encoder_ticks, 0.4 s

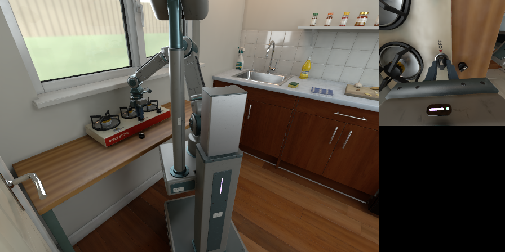R joints -1 28 52 112 -28 54 121, 394 303 102, 1 0 -100, -81 -59 0, 24. Torso joints 428. Base. Camera -701 274 605, 85 -23 -48, -26 -97 0
2038,2363,2644,3318,1732,2661,3426,24,428,0,0,2048

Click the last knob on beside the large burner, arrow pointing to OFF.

2045,2349,2652,3313,1748,2675,3421,24,428,0,0,2048
